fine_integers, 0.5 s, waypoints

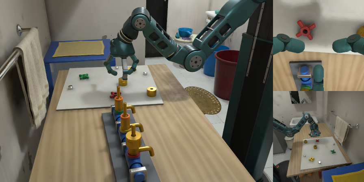R 538 -193 100, 0 0 -100, -64 77 0, 48, tips 0 -32 136, 28 16 136, -28 16 136. Base. Camera 968 602 504, -47 -75 -46, -85 53 0
53780,-19314,10035,-10637,29557,-31,4798,0,-3212,13588,2803,1618,13614,-2805,1620,13641,0,0,0

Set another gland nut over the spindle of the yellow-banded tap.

42809,-14640,5054,-10506,29583,-33,4797,0,-3206,13589,2816,1587,13605,-2784,1597,13630,7,0,-2
